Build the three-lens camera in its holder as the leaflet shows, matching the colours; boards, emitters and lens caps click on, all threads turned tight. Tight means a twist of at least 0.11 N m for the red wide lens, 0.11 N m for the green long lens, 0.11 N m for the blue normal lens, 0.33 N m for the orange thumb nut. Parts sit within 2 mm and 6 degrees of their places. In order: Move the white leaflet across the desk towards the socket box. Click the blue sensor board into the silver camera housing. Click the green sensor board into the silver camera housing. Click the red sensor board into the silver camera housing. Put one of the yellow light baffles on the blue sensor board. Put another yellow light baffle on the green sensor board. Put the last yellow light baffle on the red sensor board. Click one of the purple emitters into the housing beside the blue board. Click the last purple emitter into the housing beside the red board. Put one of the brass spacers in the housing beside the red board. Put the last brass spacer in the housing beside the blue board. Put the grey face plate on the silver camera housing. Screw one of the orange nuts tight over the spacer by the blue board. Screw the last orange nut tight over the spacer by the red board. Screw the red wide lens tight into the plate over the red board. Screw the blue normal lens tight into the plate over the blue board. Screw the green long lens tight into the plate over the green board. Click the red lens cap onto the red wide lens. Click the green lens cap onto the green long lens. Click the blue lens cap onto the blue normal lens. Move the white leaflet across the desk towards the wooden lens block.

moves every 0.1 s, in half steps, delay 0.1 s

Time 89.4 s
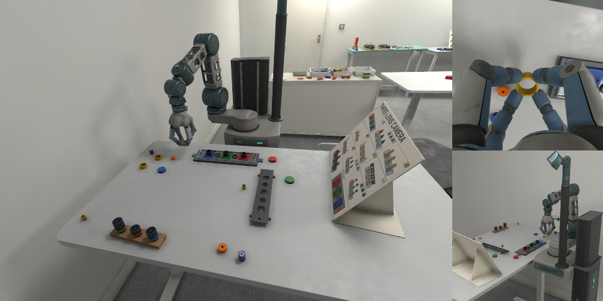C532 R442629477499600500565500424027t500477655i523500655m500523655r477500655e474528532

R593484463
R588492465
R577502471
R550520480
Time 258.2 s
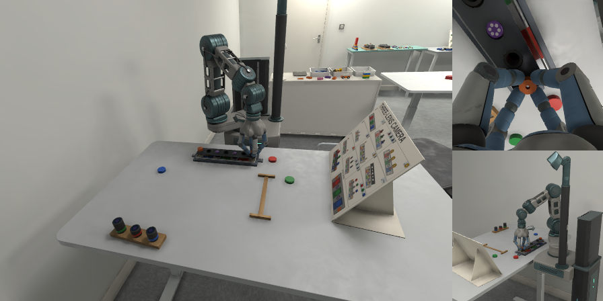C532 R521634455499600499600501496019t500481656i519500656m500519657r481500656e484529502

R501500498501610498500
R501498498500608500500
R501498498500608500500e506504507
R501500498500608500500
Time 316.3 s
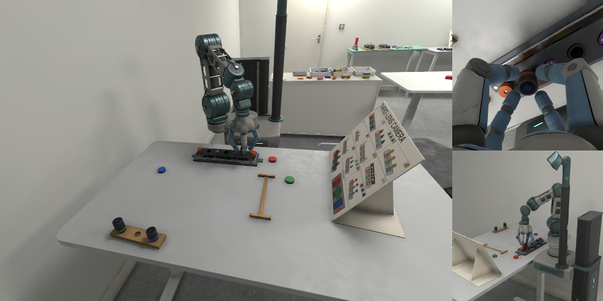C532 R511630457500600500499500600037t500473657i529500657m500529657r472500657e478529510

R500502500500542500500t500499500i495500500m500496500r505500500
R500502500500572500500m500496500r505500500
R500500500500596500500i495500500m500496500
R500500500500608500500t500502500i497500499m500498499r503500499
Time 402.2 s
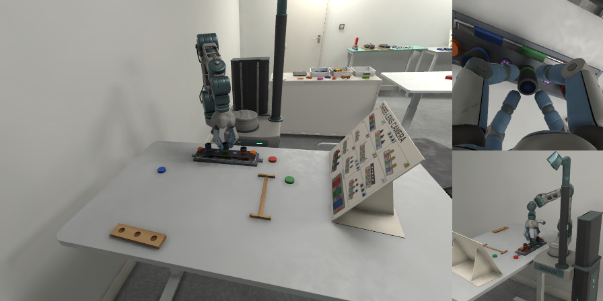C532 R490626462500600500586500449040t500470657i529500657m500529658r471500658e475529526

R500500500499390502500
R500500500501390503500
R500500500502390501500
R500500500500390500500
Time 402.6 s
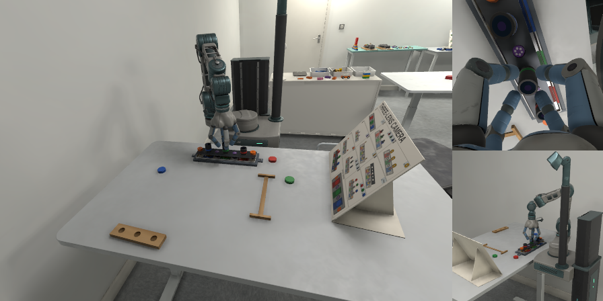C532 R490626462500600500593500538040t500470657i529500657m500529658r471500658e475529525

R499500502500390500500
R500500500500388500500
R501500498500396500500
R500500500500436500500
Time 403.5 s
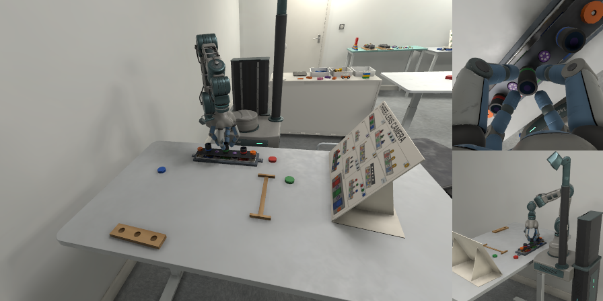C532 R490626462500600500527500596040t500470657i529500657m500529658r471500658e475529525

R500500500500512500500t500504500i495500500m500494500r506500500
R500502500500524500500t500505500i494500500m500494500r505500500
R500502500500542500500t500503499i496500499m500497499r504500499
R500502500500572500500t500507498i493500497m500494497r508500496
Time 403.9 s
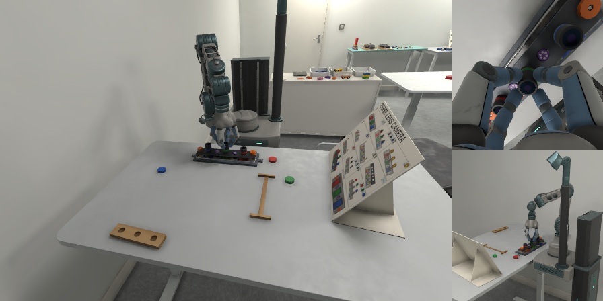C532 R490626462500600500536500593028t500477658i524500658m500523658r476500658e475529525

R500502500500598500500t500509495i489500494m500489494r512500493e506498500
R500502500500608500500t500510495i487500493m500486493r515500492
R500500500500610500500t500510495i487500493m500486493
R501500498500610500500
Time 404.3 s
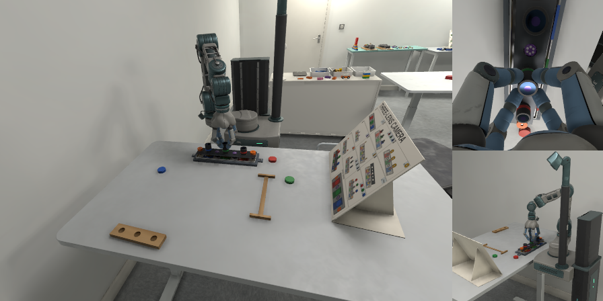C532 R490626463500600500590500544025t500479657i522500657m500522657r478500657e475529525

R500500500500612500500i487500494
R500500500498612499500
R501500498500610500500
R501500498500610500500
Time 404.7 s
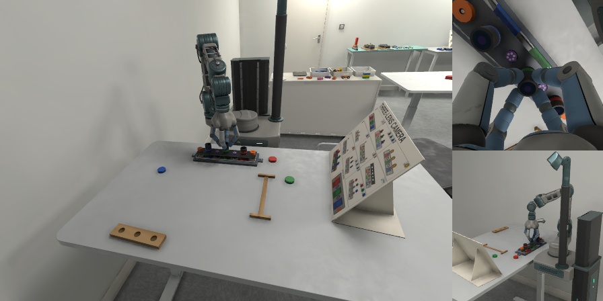C532 R490626463500600500596500473024t500479657i522500656m500522657r478500657e475529525

R501500498500610500500
R498500499498610499500e510500502
R499500497498610499500
R500500500500612500500
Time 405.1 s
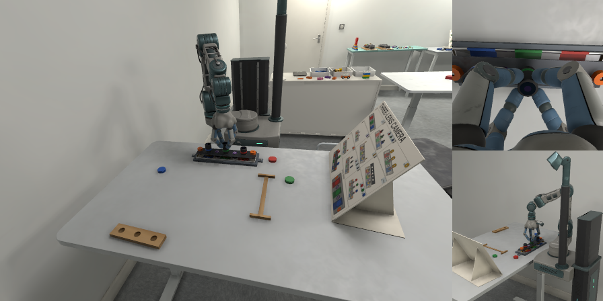C532 R490627462499600500547500412024t500479657i522500656m500522657r478500657e476529525

R500500500501612498500
R500500500498610499500
R500500500498610499500
R500500500500610500500
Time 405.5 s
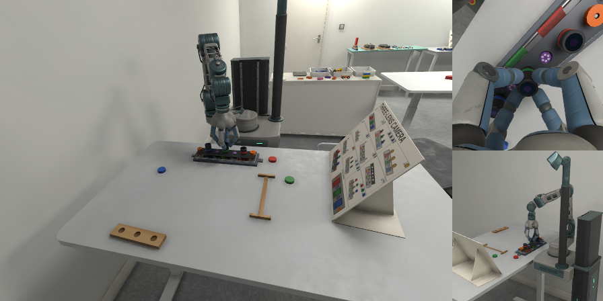C532 R490627462500600500467500406024t500479657i522500656m500522657r478500657e477529525

R500500500500610500500
R500500500500612500500e511504505
R498500499498612499500
R499500502498610499500
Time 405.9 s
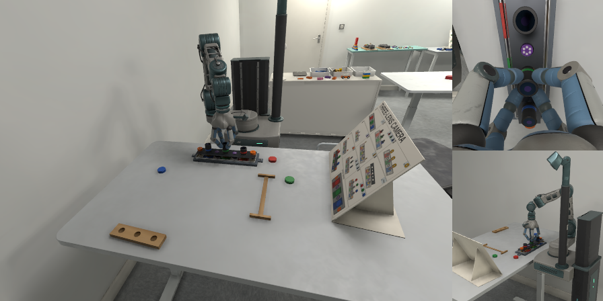C532 R490627462500600501408500460024t500479657i522500656m500522657r478500657e478529526

R500500500500610500500
R500500500500610500500
R499500502500610500500
R499500502500610500500
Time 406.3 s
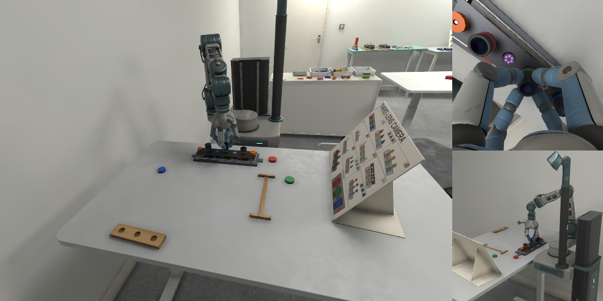C532 R490627462500600500408500540024t500479657i522500656m500522657r478500657e479530526

R499500502500604500500
R499500502500566500500e508504506
R499500502500524500500
hold
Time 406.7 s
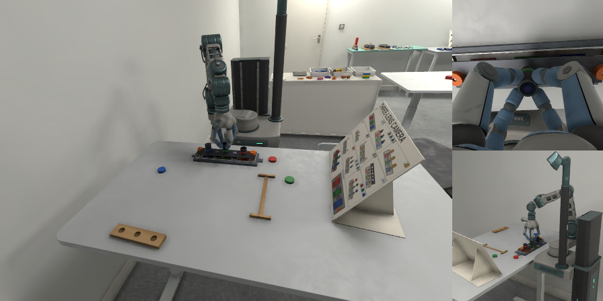C532 R490627462500600500455500590024t500479657i522500656m500522657r478500657e481530527

hold
R500498500500496500500t500507497i490500496m500490495r511500495
R500498500500490500500t500502499i497500499m500496499r504500499
R500496500500474500500t500499500i501500500m500501500r499500500
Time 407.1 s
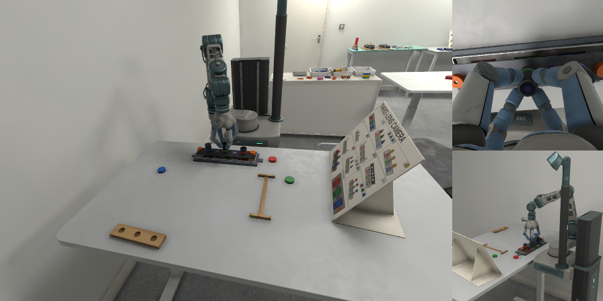C532 R490627462500600500455500589025t500479657i522500657m500522657r478500657e481530527

R500496500500456500500t500497500i503500500m500503500r497500500
R500498500500428500500t500495500i505500500m500505500r495500500
R500498500500404500500t500494500i506500500m500506500r494500500
R500500500500392500500i504500500m500503500r496500500
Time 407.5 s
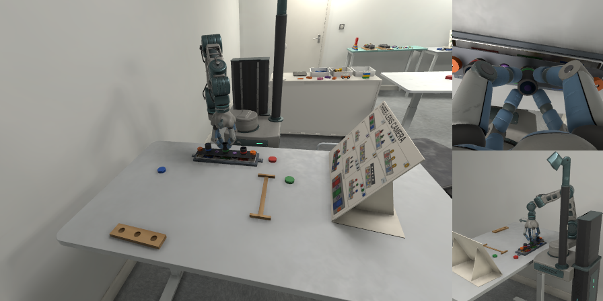C532 R490626463500600500422500563033t500474657i526500657m500526657r474500657e480530527

R500500500500390500500t500498500
R500500500500390500500
R500500500500388500500
R501500498500388500500
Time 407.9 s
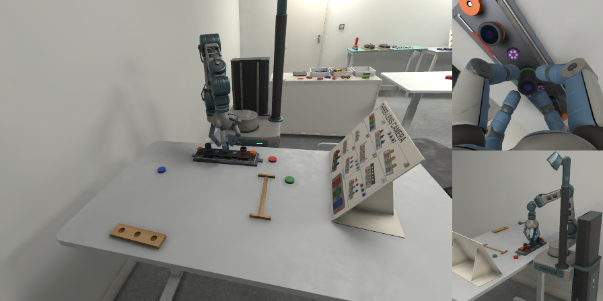C532 R490626463500600500401500486039t500471657i529500657m500529657r471500657e478529526

R500500500502390501500
R500500500500390500500e503500499
R500500500500390500500
R499500502499390502500
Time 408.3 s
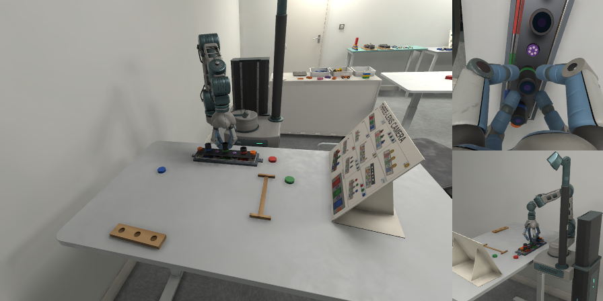C532 R490626462500600500435501424039t500471657i529500657m500529657r471500657e478529526

R499500497499390502500
R501500498502390501500
R502498501500390500500
R500500500500390500500
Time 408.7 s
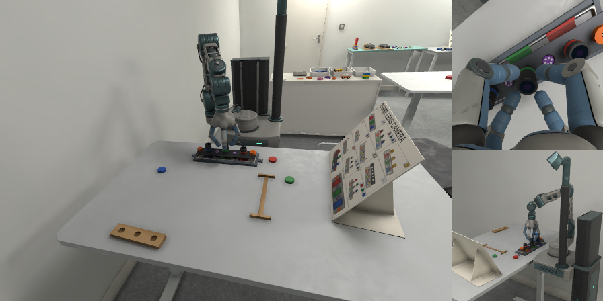C532 R490626462500600500511500401039t500471657i529500657m500529657r471500657e477529526

R500500500500390500500
R500500500501390503500
R500500500499388502500
R500500500500390500500
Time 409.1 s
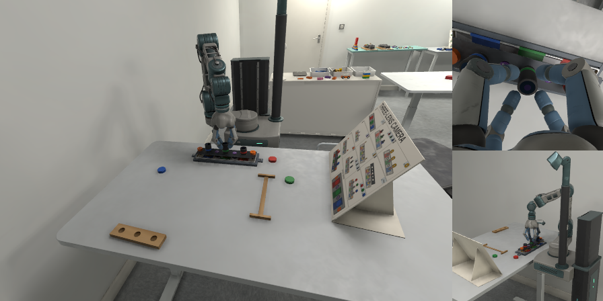C532 R490626462500600500580500440039t500471657i529500657m500529657r471500657e476529526

R500500500500390500500
R500500500499390502500
R500500500499390502500
R500500500500390500500
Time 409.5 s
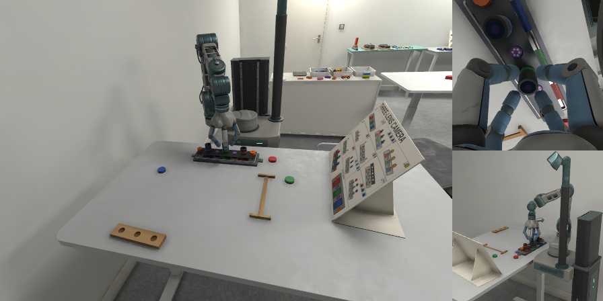C532 R490626462500600500598500518039t500471657i529500657m500529657r471500657e475529526

R500500500502388501500
R500500500499390502500
R500500500500398500500
R500500500500436500500
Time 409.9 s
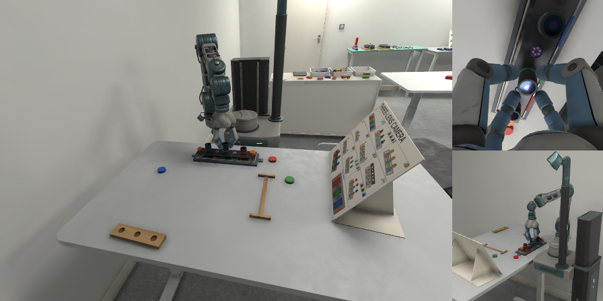C532 R490626462500600500554500584039t500471657i529500657m500529657r471500657e475529526

R500500500500476500500
hold
hold
R500500500500504500500t500505500i495500500m500496500r505500500
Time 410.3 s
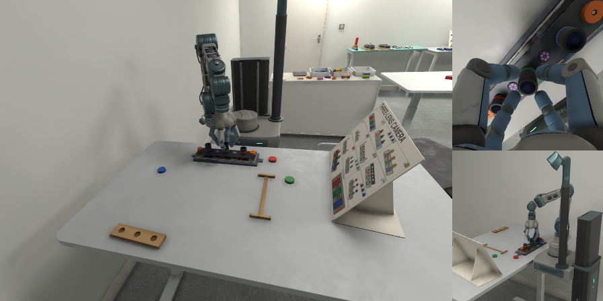C532 R490626463500600500527500596039t500471657i529500657m500529657r471500657e475529526

R500502500500510500500i491500500
R500502500500526500500t500505500i496500500m500496500
R500502500500544500500t500505500i496500500m500496500r505500500
R500502500500572500500t500504500i501500500m500496500r505500500
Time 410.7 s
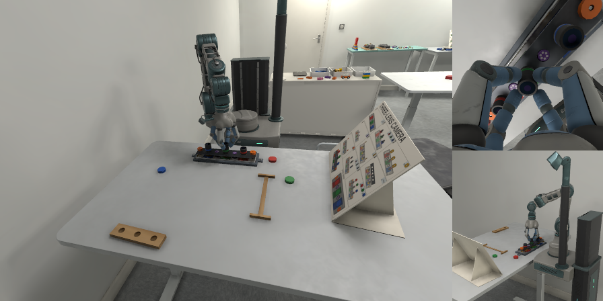C532 R490626462500600500536500593030t500476657i523500657m500525657r475500657e475529525

R500502500500596500500t500499500m500496500r501500500
R500502500500608500500t500503499i494500498m500495498r505500498e507498499
R500502500500610500500t500507497i488500496m500490495r511500495
R500500500500612500500t500511495i484500493m500486493r515500493
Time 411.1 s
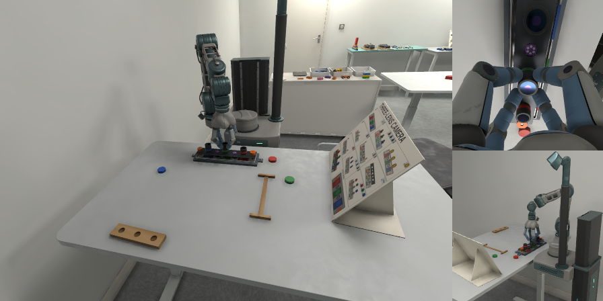C532 R490627462500600500585500553027t500477658i524500657m500523658r477500658e475529525

R500500500500610500500t500510495i486500494m500486493
R500500500500610500500
R500500500500610500500
R500500500501612498500
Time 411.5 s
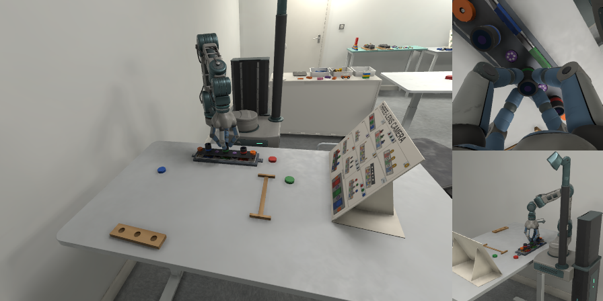C532 R490627463499600500596501474025t500479657i522500657m500522657r478500657e476529525

R500500500498612499500
R500500500500610500500
R501500498500610500500e511500500
R501500498500610500500
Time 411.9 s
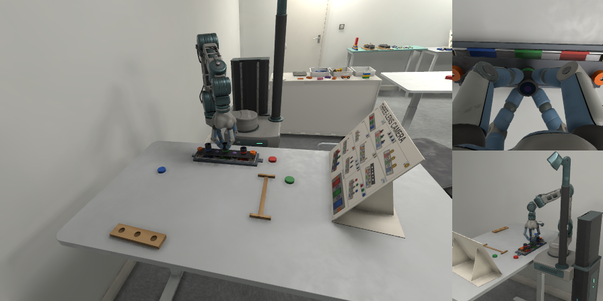C532 R490627463499600500546500411025t500479657i522500657m500522657r478500657e476529525

R500500500498610499500
R500500500499610497500
R500498500498612499500
R500500500500612500500
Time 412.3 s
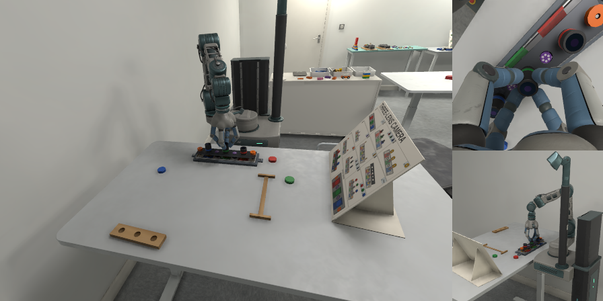C532 R490627463500600500467500406025t500479657i522500657m500522657r478500657e477529526

R500500500500610500500
R500500500500610500500
R500500500500610500500
R498500499500610500500e510504506
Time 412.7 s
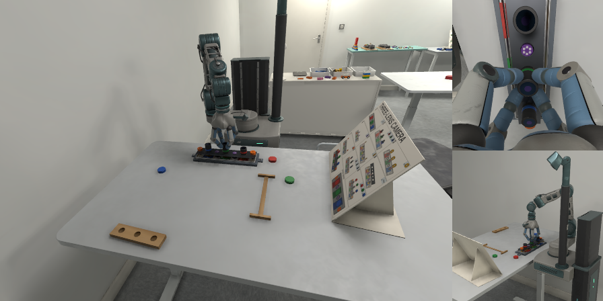C532 R490627463500600501405500469025t500479657i522500657m500522657r478500657e478529525

R498500499498612499500
R500500500498612499500
R500500500500610500500
R500500500500610500500
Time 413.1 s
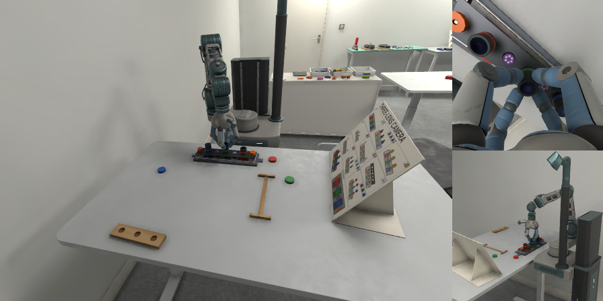C532 R490627462500600500408500540025t500479657i522500657m500522657r478500657e480530526

R500500500500604500500
R500500500500566500500
R500500500500524500500
hold
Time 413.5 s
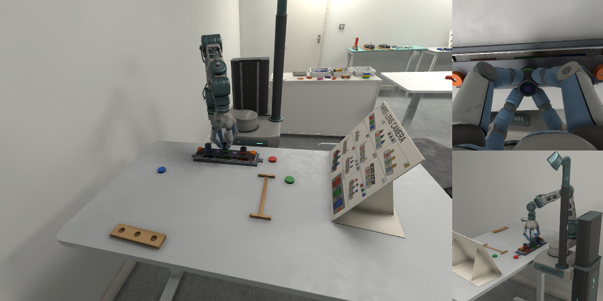C532 R490627462500600500454500589025t500479657i522500657m500522657r478500657e480530526

hold
R500498500500496500500t500506497i490500495m500490495r511500495
R500498500500490500500t500502499i496500498m500497498r504500498
R500496500500474500500t500499500i501500500m500501500r499500500
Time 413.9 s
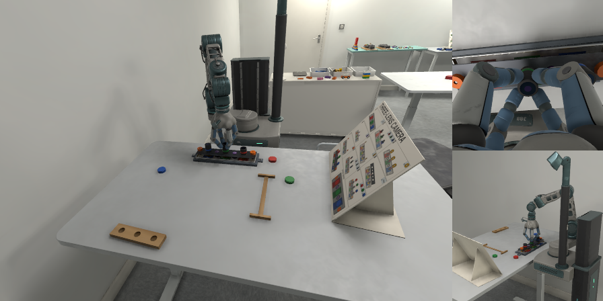C532 R490627462500600500455500589025t500478657i522500657m500522657r478500657e480530527

R500496500500456500500t500497500i503500500m500503500r497500500
R500496500500428500500t500495500i505500500m500505500r495500500
R500498500500404500500e500500500
R500500500500392500500t500497500r496500500
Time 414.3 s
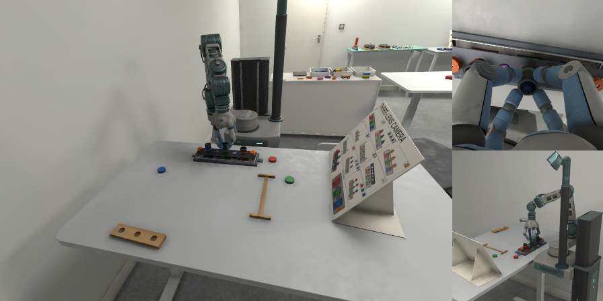C532 R490626462500600500428500570031t500475657i525500657m500526657r475500657e479530527

R499500502500388500500t500498500i502500500
R498500499500388500500
R499500497500390500500
R502500501500390500500
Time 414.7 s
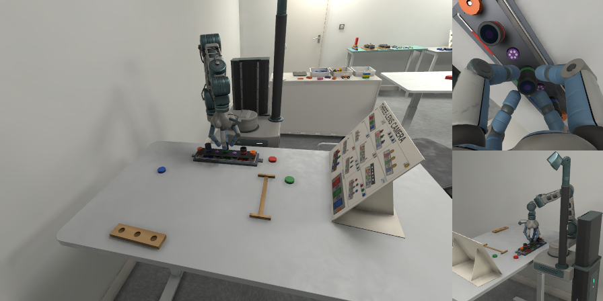C532 R490626462500600500401500486038t500471657i529500657m500528657r471500657e478529526

R502500501500390500500
R500500500502390501500
R500500500501390503500
R500500500500390500500
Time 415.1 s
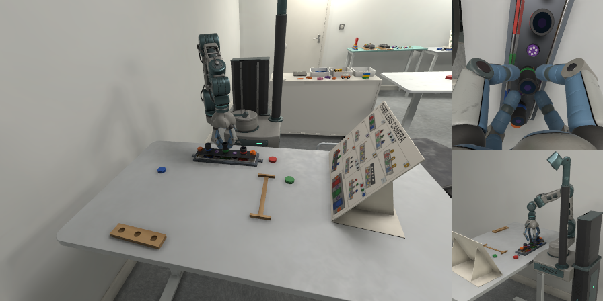C532 R490626463500600500443500418038t500471657i529500657m500528657r471500657e477529526

R500500500500390500500
R500500500500390500500
R501500498500390500500
R500500500499390502500
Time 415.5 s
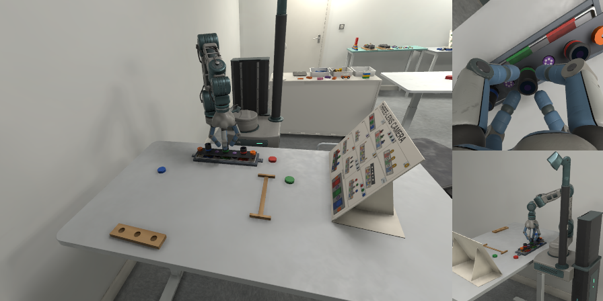C532 R490626463500600500521500402038t500471657i529500657m500528657r471500657e476529526

R500500500499390502500
R500500500502388501500
R500500500502388501500
R500500500500390500500
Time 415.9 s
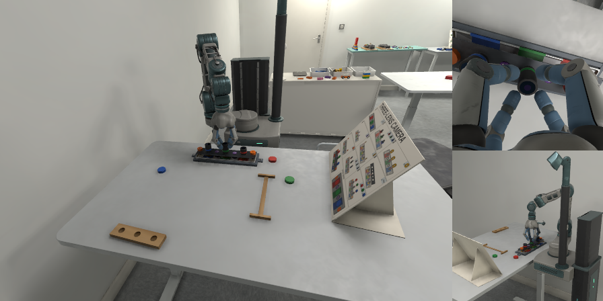C532 R490626462500600500580500440038t500471657i529500657m500528657r471500657e475529525

R500500500499390502500
R500500500499390502500
R500500500500390500500
R500500500500390500500
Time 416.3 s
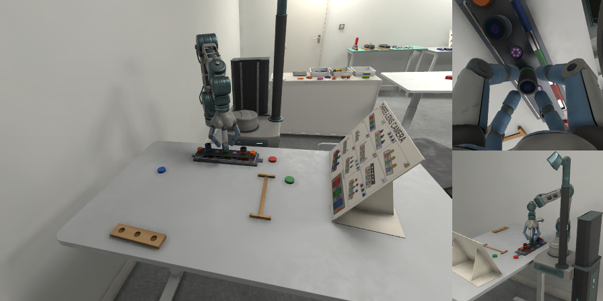C532 R490626462500600500596500528038t500471657i529500657m500528657r471500657e475529525

R500500500500390500500
R500500500500390500500
R500500500500396500500
R500500500499434502500
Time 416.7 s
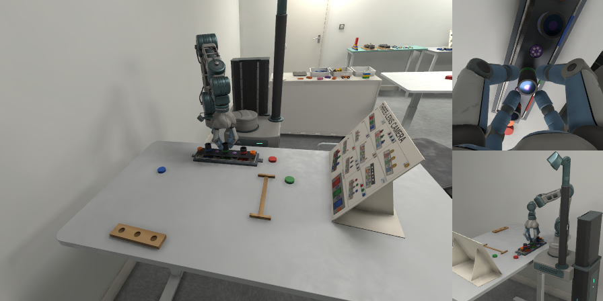C532 R490626462501600500554500584038t500471657i529500657m500528657r471500657e475529525

hold
hold
hold
R500500500500504500500t500504500i496500500m500496500r505500500
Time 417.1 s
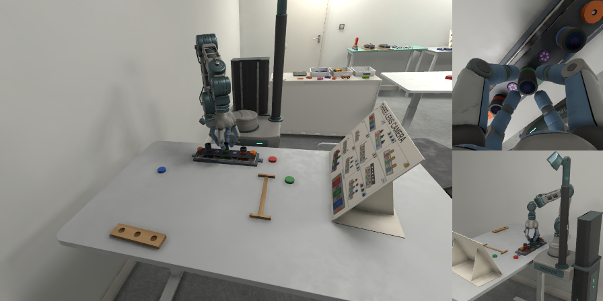C532 R490626463500600500527500596038t500471657i529500657m500528657r471500657e474529525

R500502500500510500500
R500502500500526500500i496500500r505500500
R500502500500544500500t500504500i496500500m500496500r505500500
R500500500500572500500i496500500r504500500
